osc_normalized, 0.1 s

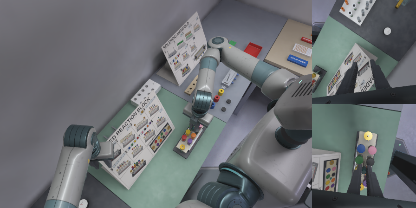R 340 -39 146, 0 0 -100, -99 -15 0, 13. L 455 398 322, 0 -1 -100, 63 77 0, 36. Base. Camera 153 405 1095, 38 -37 -85, -71 -70 -1

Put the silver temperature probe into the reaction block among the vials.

[0.000, 0.000, 0.000, -0.002, 0.005, 0.000, 0.57, 0.000, 0.000, 0.000, 0.000, 0.000, 0.000, 0.44, 0.000, 0.000, 0.000]
